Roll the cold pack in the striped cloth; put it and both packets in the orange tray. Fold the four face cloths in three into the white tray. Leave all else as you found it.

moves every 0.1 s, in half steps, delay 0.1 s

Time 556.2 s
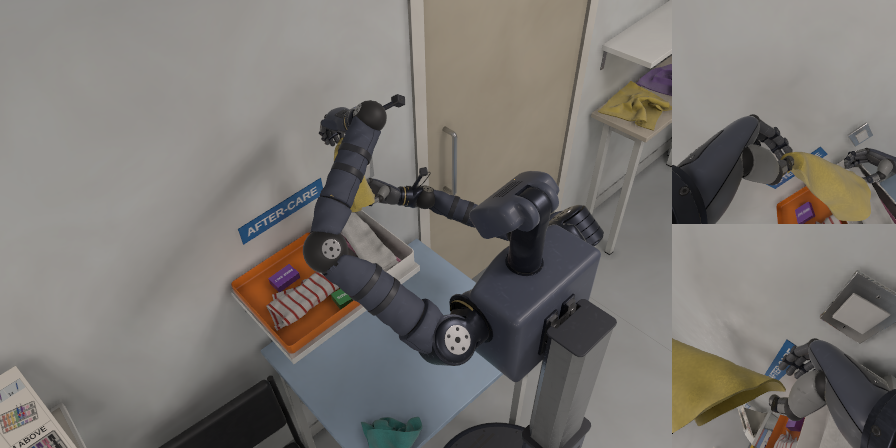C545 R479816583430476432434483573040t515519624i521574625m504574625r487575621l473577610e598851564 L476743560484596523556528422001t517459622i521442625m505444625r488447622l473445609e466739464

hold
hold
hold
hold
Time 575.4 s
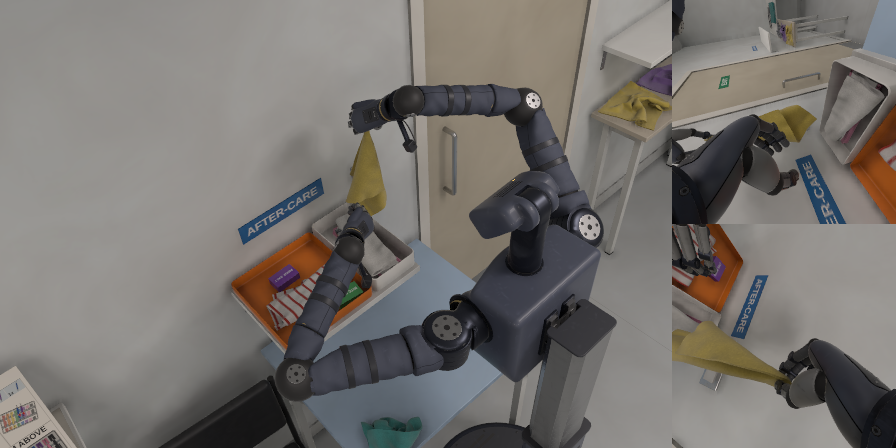C545 R491749580497567575401509488000t516542623i521557625m504555625r487552621l473554610e588738567 L472796534448551569420500440036t515479625i521428625m504427625r487427622l473425609e444787418

hold
hold
hold
hold
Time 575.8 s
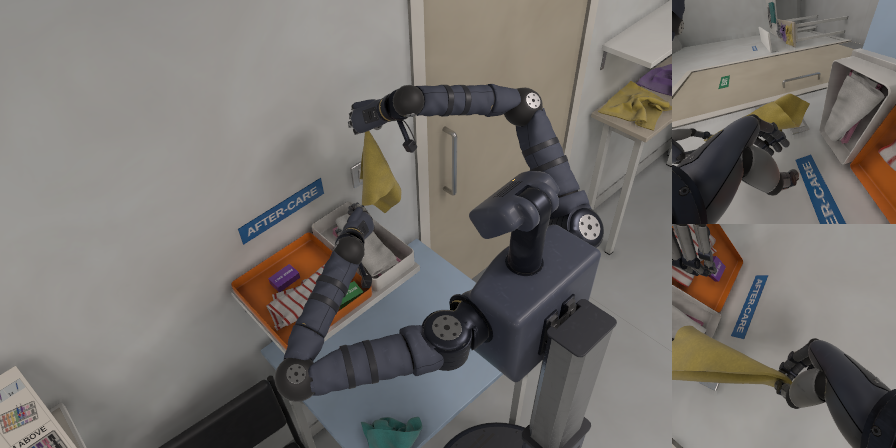C545 R491749580497567575401509488000t516542623i521557625m504555625r487552621l473554610e588738567 L472796534448550569420500440036t515479625i521428625m504427625r487427622l473425609e444787418

hold
hold
hold
hold
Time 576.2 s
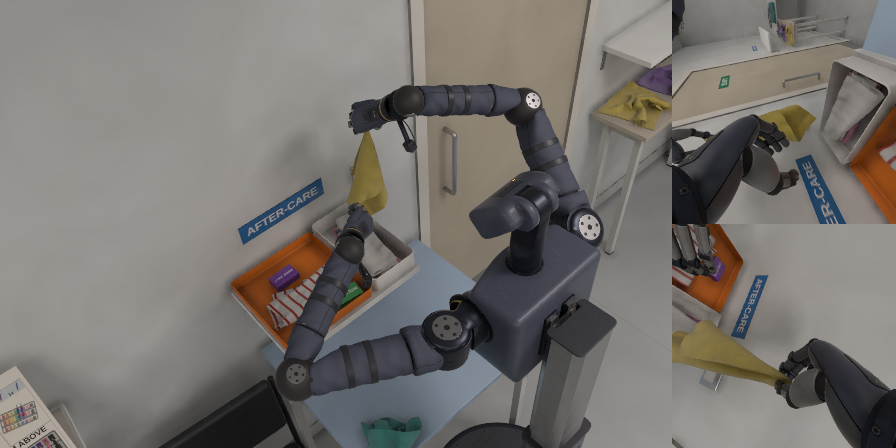C545 R491749580497567575401509488000t516542623i521557625m504555625r487552621l473554610e588738567 L472796534448550569420500440036t515479625i521428625m504427625r487427622l473425609e444787418

hold
hold
hold
hold
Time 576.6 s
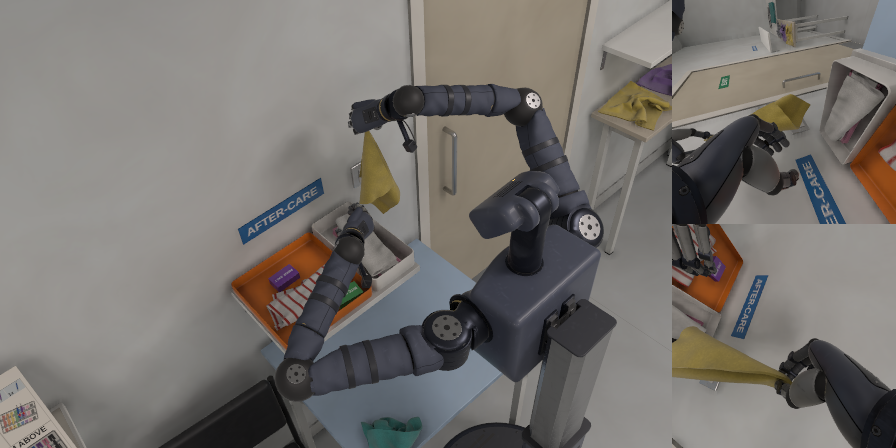C545 R491749580497567575401509488000t516542623i521557625m504555625r487552621l473554610e588738567 L472796534448550569420500440036t515479625i521428625m504427625r487427622l473425609e444787418

hold
hold
hold
hold
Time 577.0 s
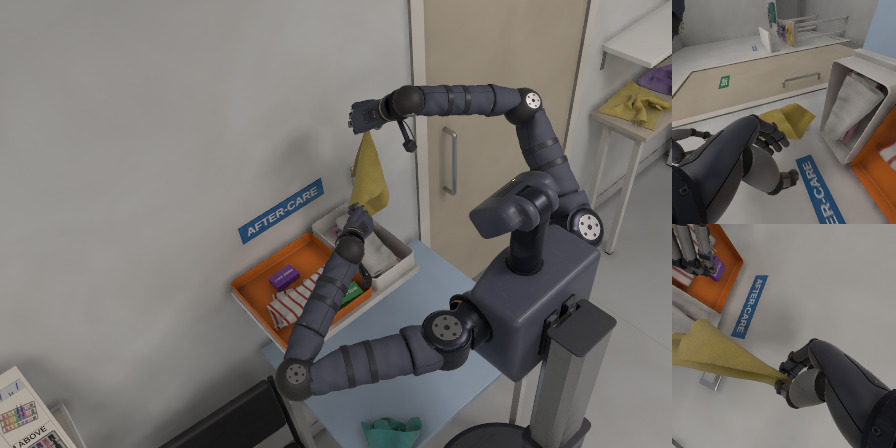C545 R491749580497567575401509488000t516542623i521557625m504555625r487552621l473554610e588738567 L472796534448550569420500440036t515479625i521428625m504427625r487427622l473425609e444787418

hold
hold
hold
hold
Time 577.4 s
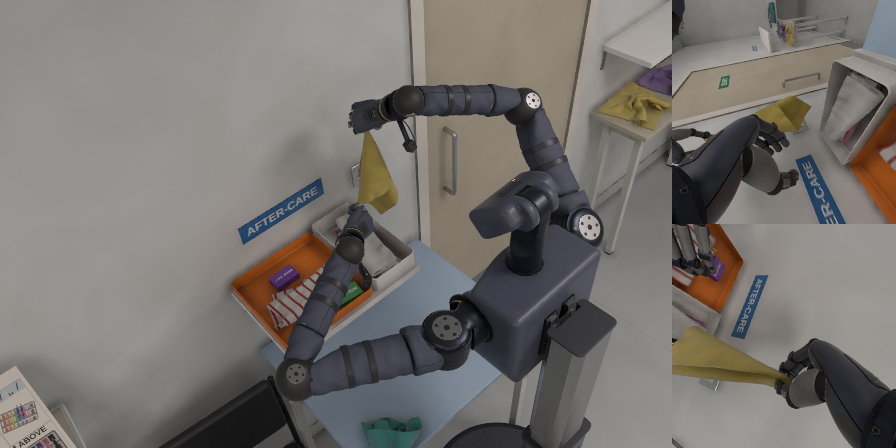C545 R491749580497567575401509488000t516542623i521557625m504555625r487552621l473554610e588738567 L472796534448550569420500440036t515479625i521428625m504427625r487427622l473425609e444787418

hold
hold
hold
hold
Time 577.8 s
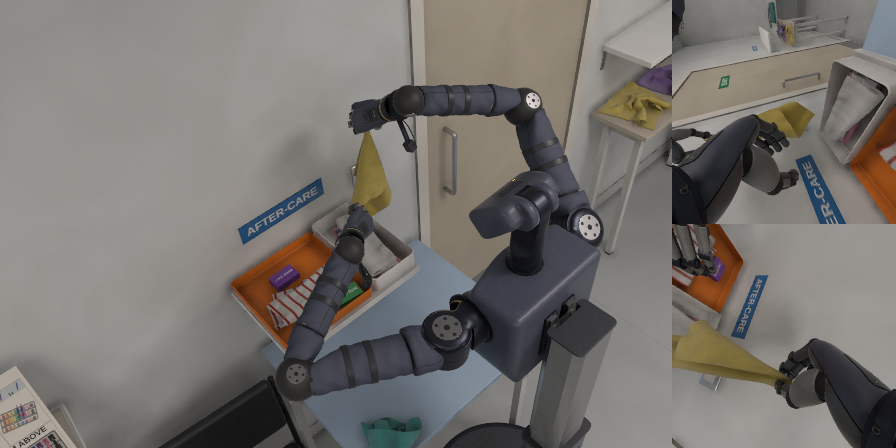C545 R491749580497567575401509488000t516542623i521557625m504555625r487552621l473554610e588738567 L472796534448550569420500440036t515479625i521428625m504427625r487427622l473425609e444787418

hold
hold
hold
hold
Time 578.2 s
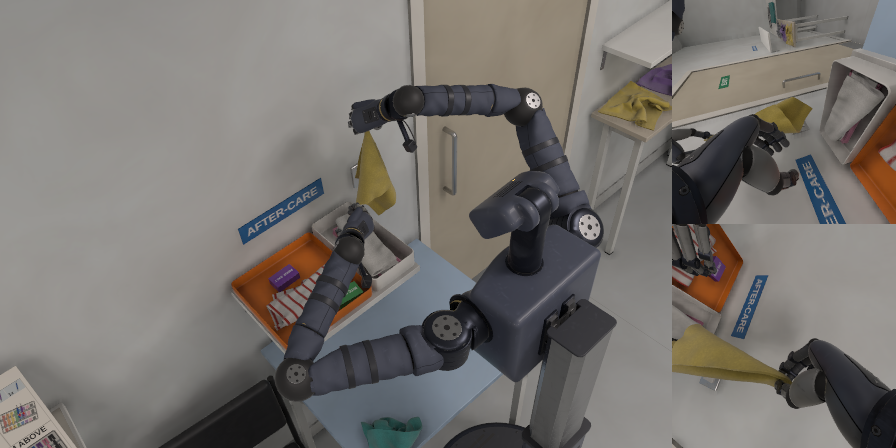C545 R491749580497567575401509488000t516542623i521557625m504555625r487552621l473554610e588738567 L472796534448550569420500440036t515479625i521428625m504427625r487427622l473425609e444787418

hold
hold
hold
hold
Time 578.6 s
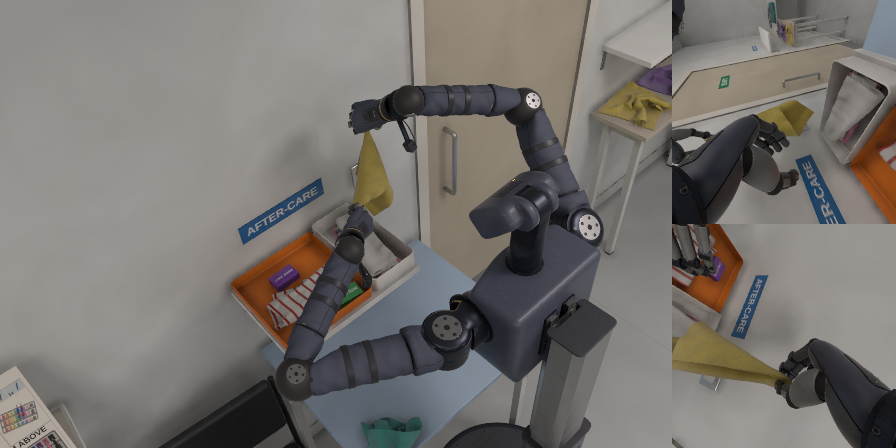C545 R491749580497567575401509488000t516542623i521557625m504555625r487552621l473554610e588738567 L472796534448550569420500440036t515479625i521428625m504427625r487427622l473425609e444787418

hold
hold
hold
hold
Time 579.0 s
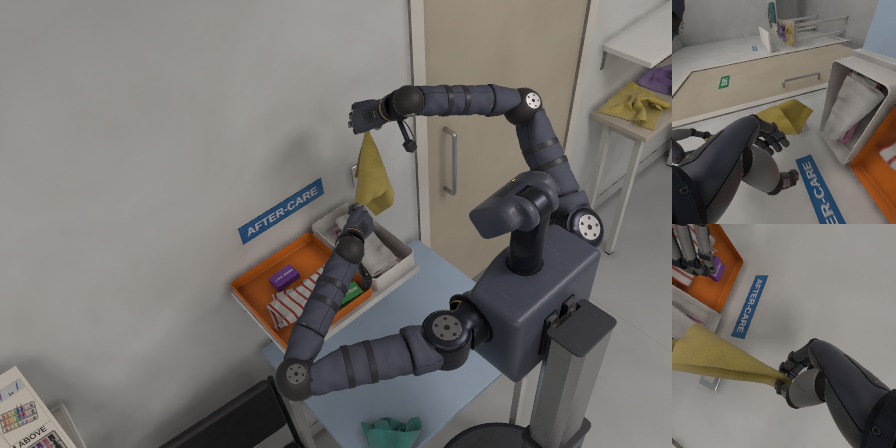C545 R491749580497567575401509488000t516542623i521557625m504555625r487552621l473554610e588738567 L472796534448550569420500440036t515479625i521428625m504427625r487427622l473425609e444787418

hold
hold
hold
hold
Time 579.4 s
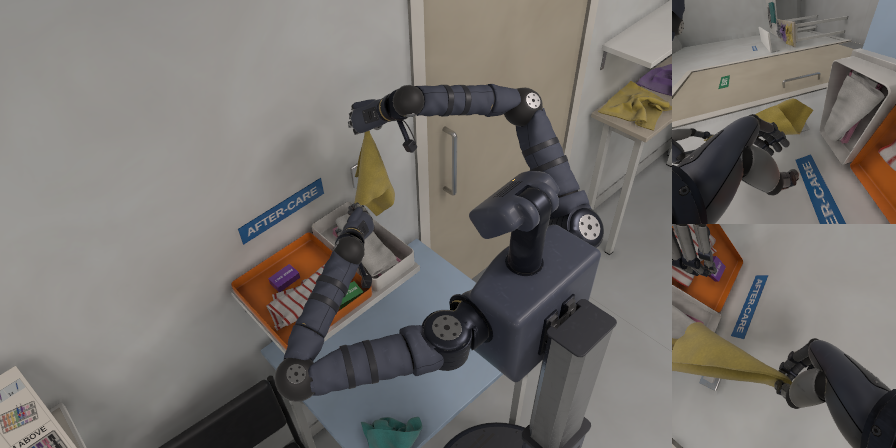C545 R491749580497567575401509488000t516542623i521557625m504555625r487552621l473554610e588738567 L472796534448550569420500440036t515479625i521428625m504427625r487427622l473425609e444787418

hold
hold
hold
hold
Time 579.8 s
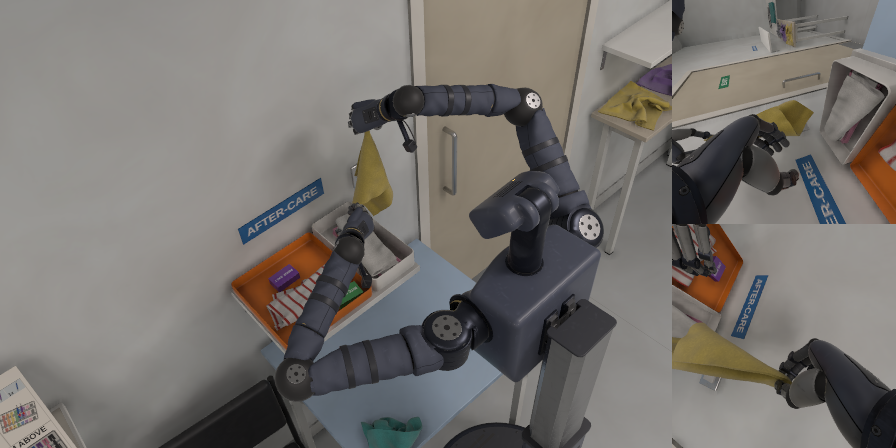C545 R491749580497567575401509488000t516542623i521557625m504555625r487552621l473554610e588738567 L472796534448550569420500440036t515479625i521428625m504427625r487427622l473425609e444787418

hold
hold
hold
hold
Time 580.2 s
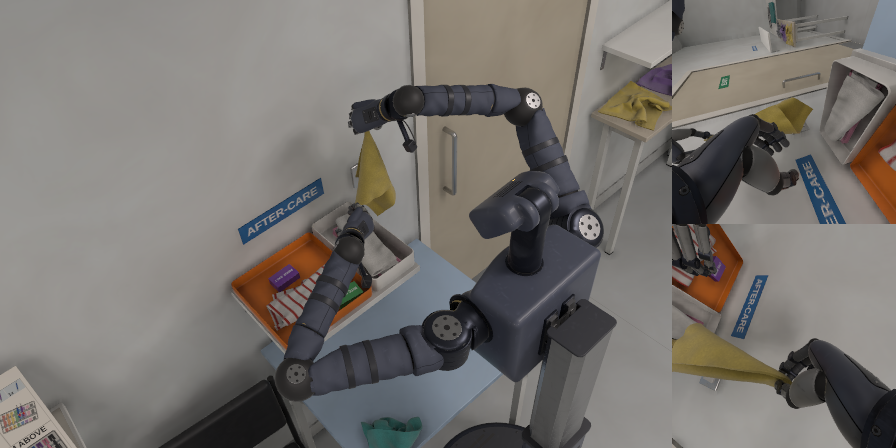C545 R491749580497567575401509488000t516542623i521557625m504555625r487552621l473554610e588738567 L472796534448550569420500440036t515479625i521428625m504427625r487427622l473425609e444787418

hold
hold
hold
hold
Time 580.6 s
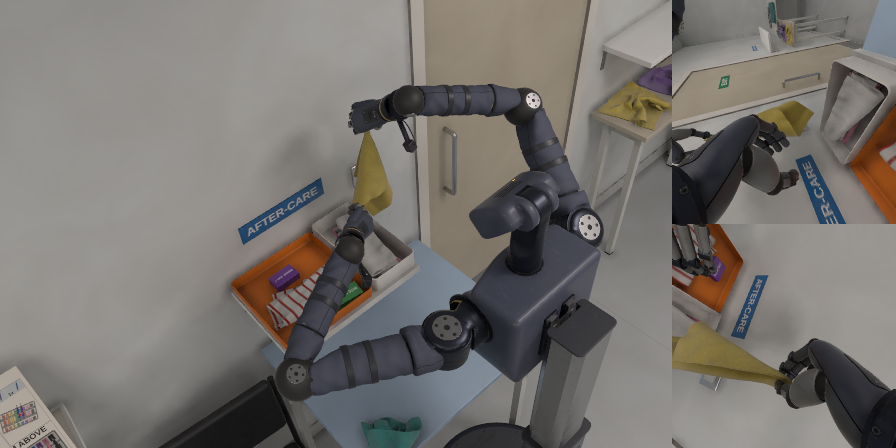C545 R491749580497567575401509488000t516542623i521557625m504555625r487552621l473554610e588738567 L472796534448550569420500440036t515479625i521428625m504427625r487427622l473425609e444787418

hold
hold
hold
hold
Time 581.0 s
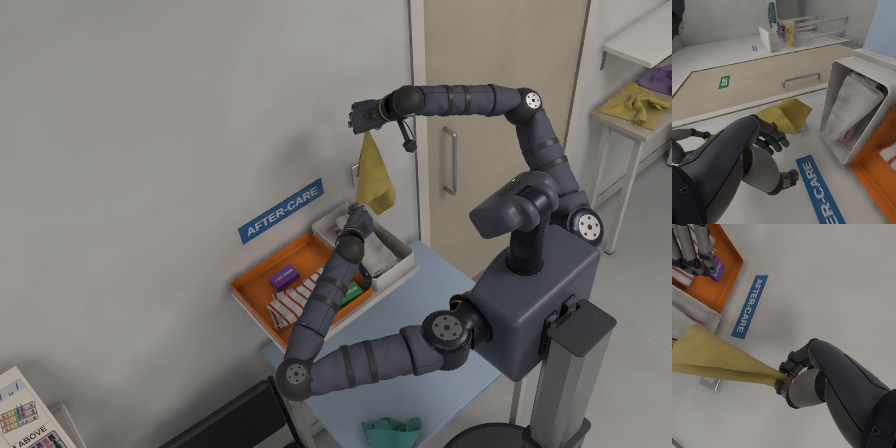C545 R491749580497567575401509488000t516542623i521557625m504555625r487552621l473554610e588738567 L472796534448550569420500440036t515479625i521428625m504427625r487427622l473425609e444787418

hold
hold
hold
hold
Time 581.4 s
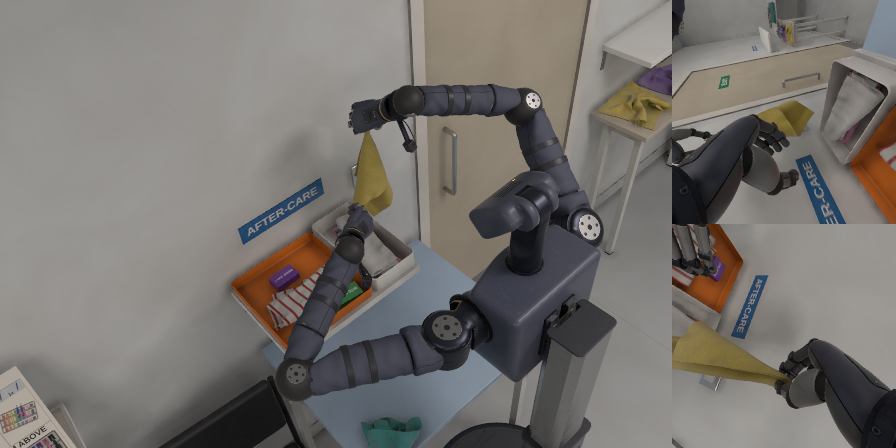C545 R491749580497567575401509488000t516542623i521557625m504555625r487552621l473554610e588738567 L472796534448550569420500440036t515479625i521428625m504427625r487427622l473425609e444787418

hold
hold
hold
hold
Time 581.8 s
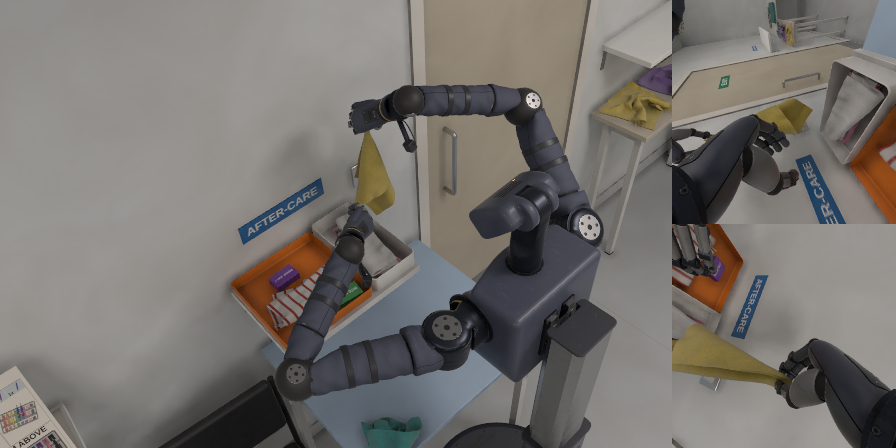C545 R491749580497567575401509488000t516542623i521557625m504555625r487552621l473554610e588738567 L472796534448550569420500440036t515479625i521428625m504427625r487427622l473425609e444787418

hold
hold
hold
hold
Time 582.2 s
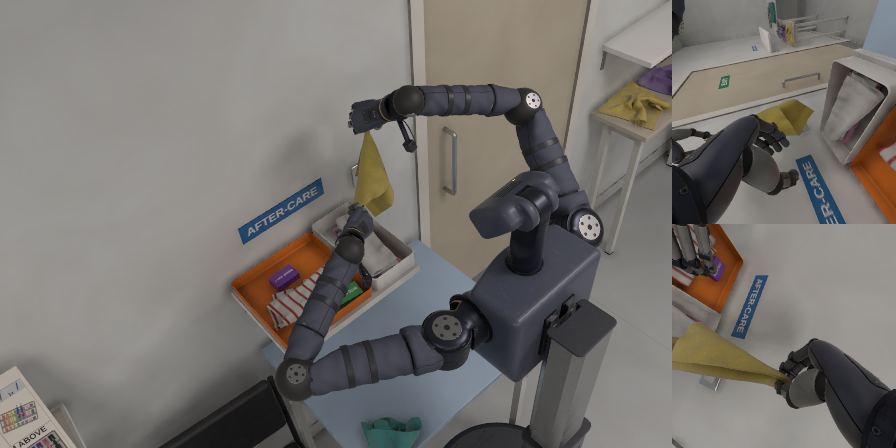C545 R491749580497567575401509488000t516542623i521557625m504555625r487552621l473554610e588738567 L472796534448550569420500440036t515479625i521428625m504427625r487427622l473425609e444787418

hold
hold
hold
hold
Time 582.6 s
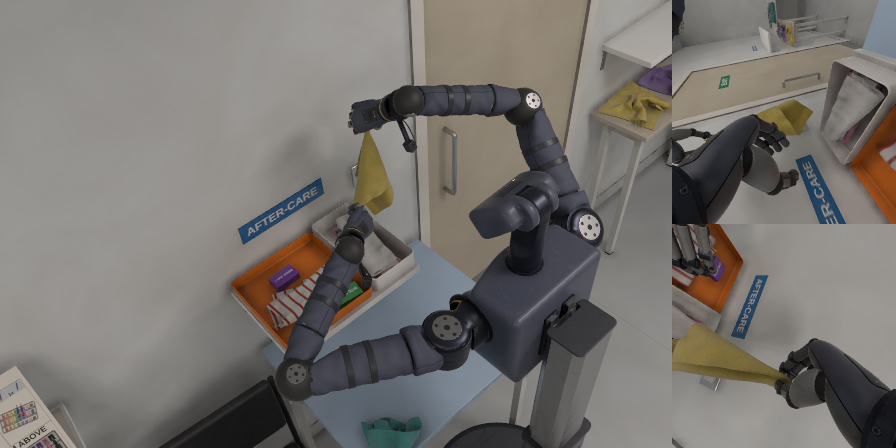C545 R491749580497567575401509488000t516542623i521557625m504555625r487552621l473554610e588738567 L472796534448550569420500440036t515479625i521428625m504427625r487427622l473425609e444787418

hold
hold
hold
hold
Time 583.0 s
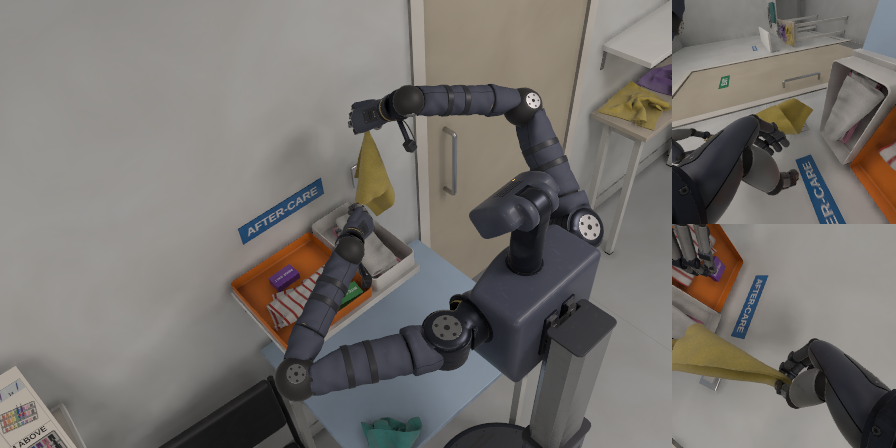C545 R491749580497567575401509488000t516542623i521557625m504555625r487552621l473554610e588738567 L472796534448550569420500440036t515479625i521428625m504427625r487427622l473425609e444787418

hold
hold
hold
hold
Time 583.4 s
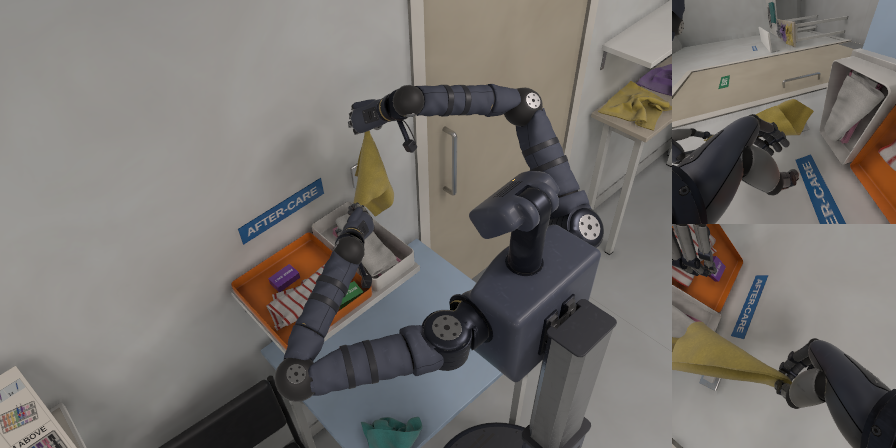C545 R491749580497567575401509488000t516542623i521557625m504555625r487552621l473554610e588738567 L472796534448550569420500440036t515479625i521428625m504427625r487427622l473425609e444787418

hold
hold
hold
hold
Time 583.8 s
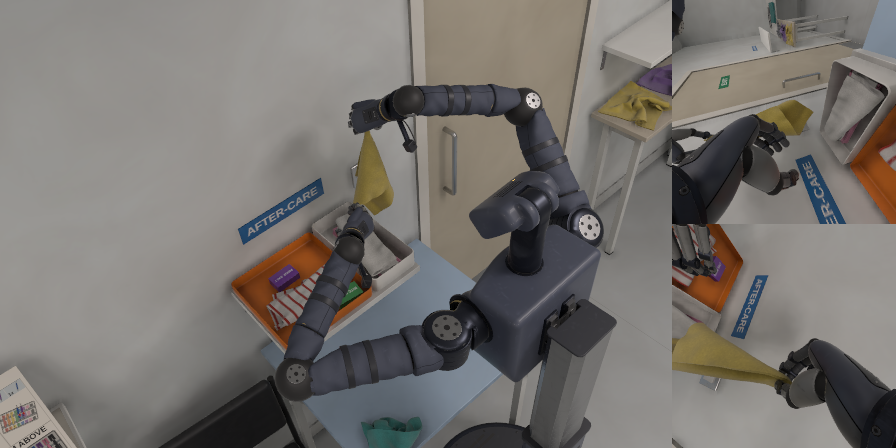C545 R491749580497567575401509488000t516542623i521557625m504555625r487552621l473554610e588738567 L472796534448550569420500440036t515479625i521428625m504427625r487427622l473425609e444787418

hold
hold
hold
hold
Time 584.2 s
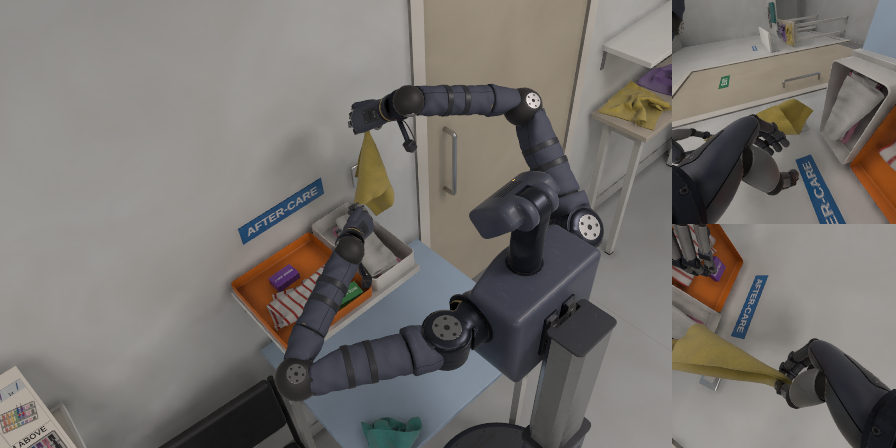C545 R491749580497567575401509488000t516542623i521557625m504555625r487552621l473554610e588738567 L472796534448550569420500440036t515479625i521428625m504427625r487427622l473425609e444787418

hold
hold
hold
hold
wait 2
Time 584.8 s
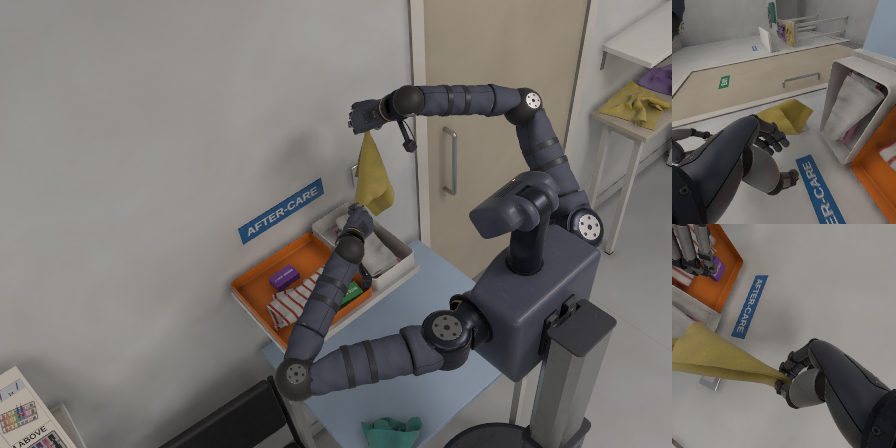C545 R491749580497567575401509488000t516542623i521557625m504555625r487552621l473554610e588738567 L472796534448550569420500440036t515479625i521428625m504427625r487427622l473425609e444787418

hold
hold
R500500500502500500500 L502500502500500502500
R500500502504498502500 L506500502502500502500
R500500502506496502500 L512502505502498502500
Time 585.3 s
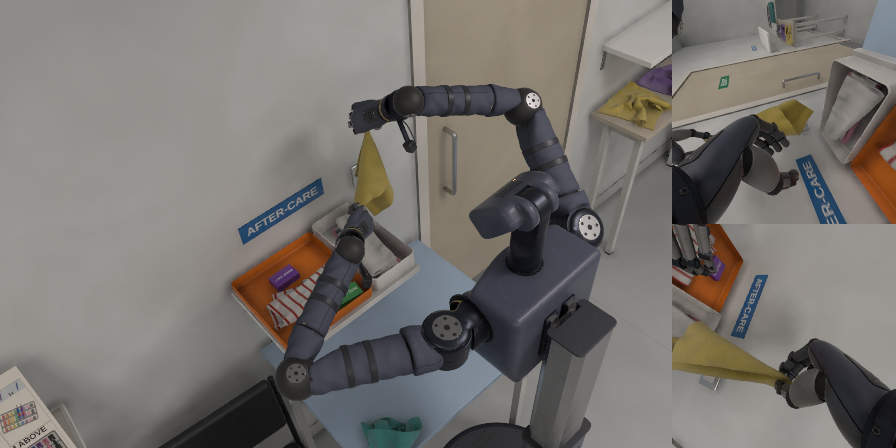C545 R491749580497566575401509488000t516542623i521557625m504555625r487552621l473554610e588738567 L472796535448550569420500440036t515479625i521428625m504427625r487427622l473425609e444787418

R500500504508496503500 L518502507502496502500
R502500506512494503500 L521502509504496502500
R502502506514494503500 L523502510504496502500
R499500508514494503500 L525504512504496504500
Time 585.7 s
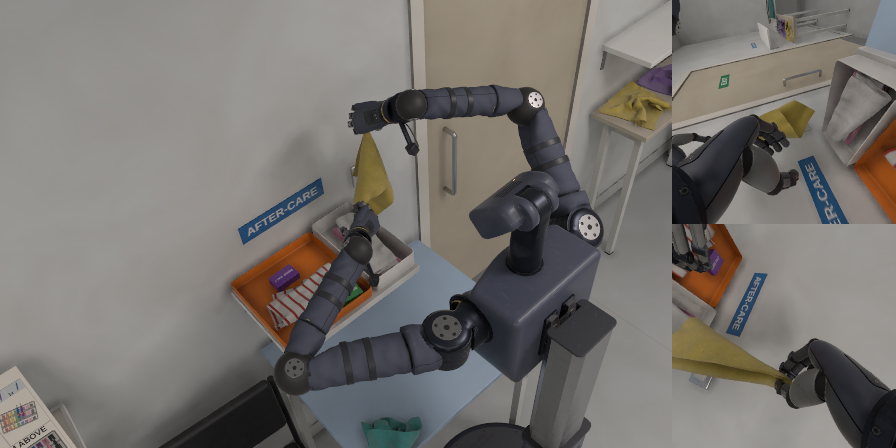C545 R490749581492560580402508484000t516542623i521557625m504555625r487552621l473554610e590739568 L475796536445548569422500438036t515479625i521428625m504427625r487427622l473425609e444787422

R497500508514494503500 L525504512504496504500
R497500508514494503500 L525504512504496502500
R500502506514494503500 L525502514504496502500e498494536
R500502506514492503500 L525502516504496504500
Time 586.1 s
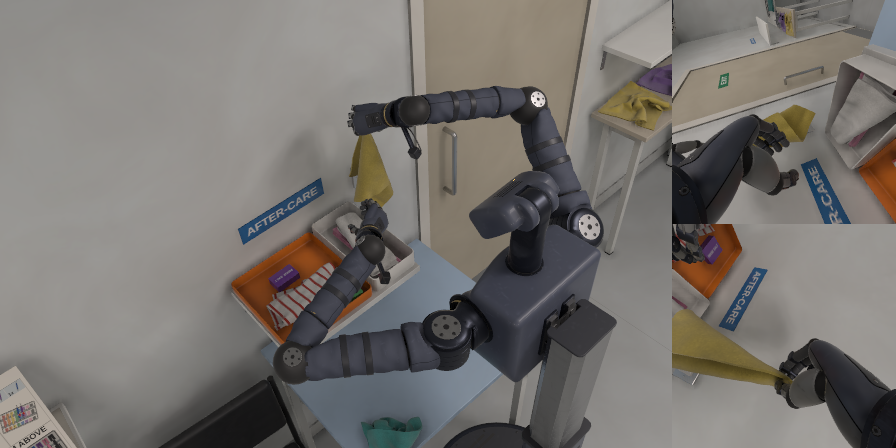C545 R490749583487551585402507481000t516542623i521557625m504555625r487552621l473554610e592739570 L481797539442544568424500435036t515479625i521428625m504427625r487427622l473425609e442788429

R500500506514492503500 L523502515506496504500
R499500508514494505500 L525502516506496504500
R500500506514494505500 L525502518504494504500
R500500506514494503500e514500503 L525504518504494502500
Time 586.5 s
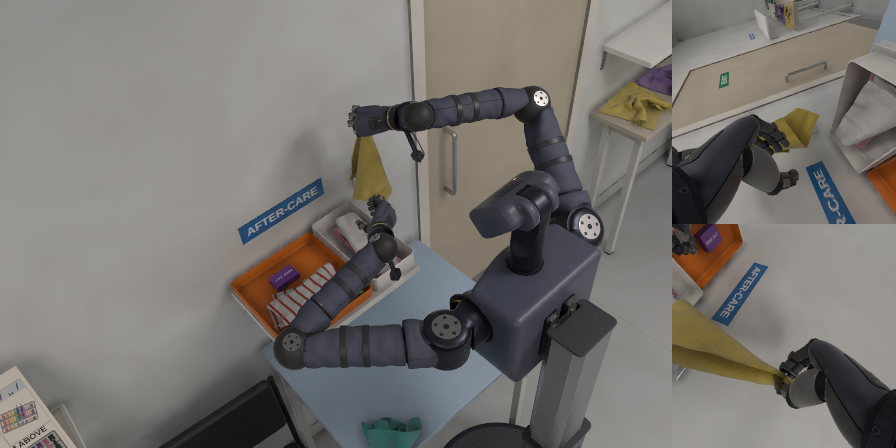C545 R489749584481541589403506477000t516542623i521557625m504555625r487552621l473554610e595740571 L486797543438540568426500433036t515479625i521428625m504427625r487427622l473425609e442788437

R499502508516494503500 L525504518504494502500
R499500508516492503500 L525502518504494504500
R500502506514492503500 L525500520504494506500
R499502508514494503500 L525502522504494504500
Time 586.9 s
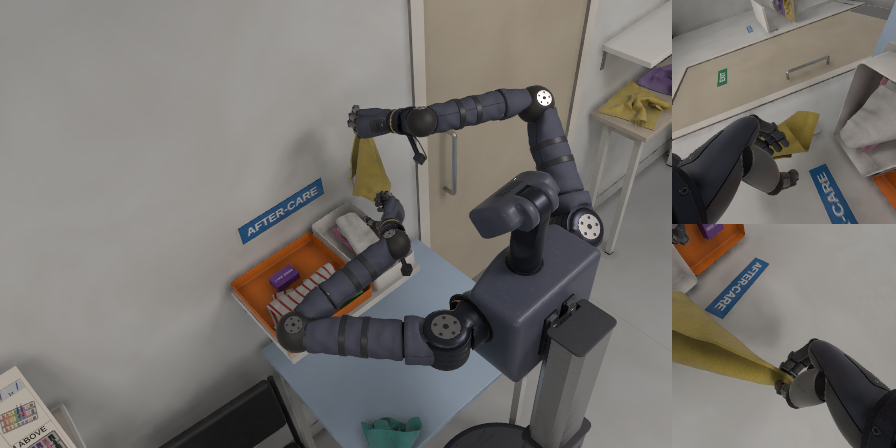C545 R489749586476531592404507472000t516542623i521557625m504555625r487552621l473554610e598741573 L491798547434537566429500429036t515479625i521428625m504427625r487427622l473425609e443789449

R499502508514494503500 L527502522504494504500
R499500508514494503500 L525502522504494504500
R500500506514492503500 L525502522504492504500
R499500508514494505500 L525502522504492504500
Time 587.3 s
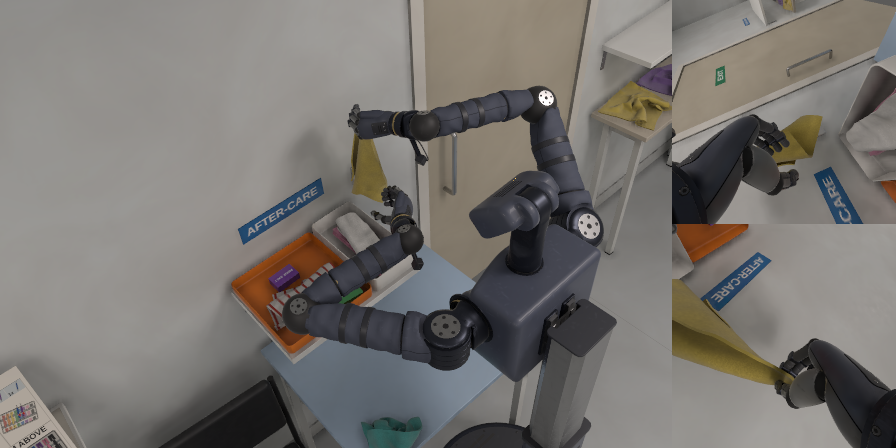C545 R488749588471520593405508469000t516542623i521557625m504555625r487552621l473554610e600743574 L496798552430533563433500426036t515479625i521428625m504427625r487427622l473425609e445789461

R499502508512494505500 L527502522504494504500
R500502506512494503500 L521504519504496504500
R500500504510496501500 L517502515504496504500
R498500502506498500500 L511500509
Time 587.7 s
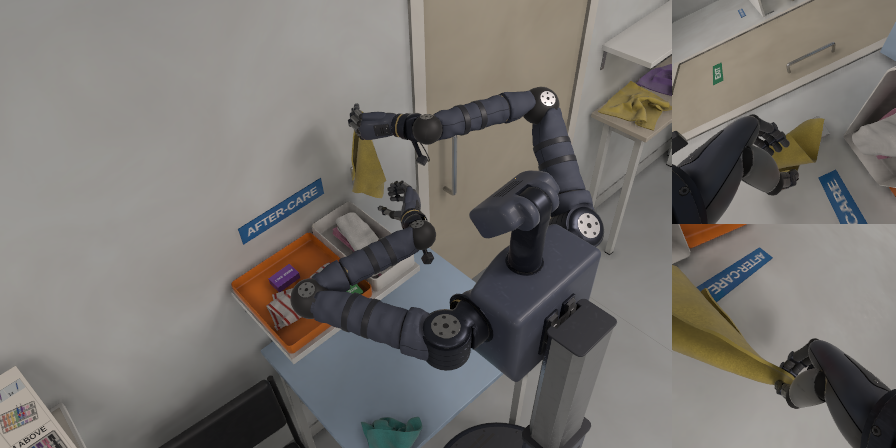C545 R488748589466511593407508465000t516542622i521557625m504555625r487552621l473554610e602746576 L501799556426529561436500423036t515479625i521428625m504427625r487427622l473425609e450790472

R498500500504498500500 L506500504e503492508
hold
hold
hold
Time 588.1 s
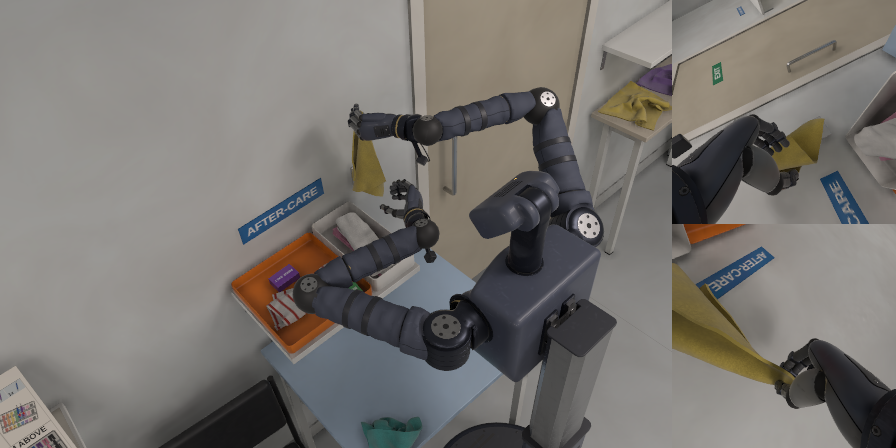C545 R488749590465509593407509464000t516542622i521557625m504555625r487552621l473554610e602746577 L502799557426528561437500422036t515479625i521428625m504427625r487427622l473425609e451789475

hold
hold
hold
hold
